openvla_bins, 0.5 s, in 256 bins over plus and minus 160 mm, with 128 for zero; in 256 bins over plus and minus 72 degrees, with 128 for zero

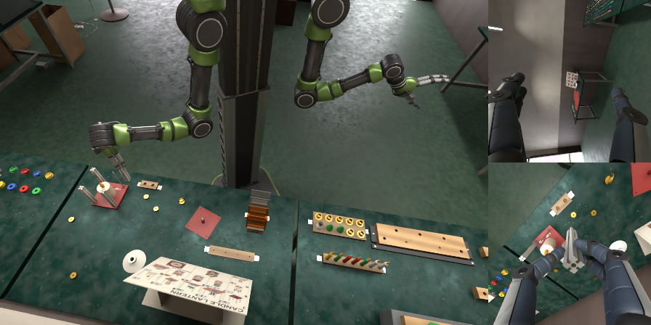R -529 2 1047, -2 59 81, 69 59 -41, 12, tips 0 -15 146, 12 15 146, -12 14 146. L 784 -291 1051, 98 20 6, -17 55 82, 126, tips 0 75 145, 12 -74 147, -12 -74 147. Base. Camera 1176, 3 -58 -81

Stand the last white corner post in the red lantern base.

77 107 145 128 133 135 0 128 128 128 128 128 128 128 128 128 127 128 128 128 128 128 255 128 128 128 128 128 128 128 128 128 128 128 128
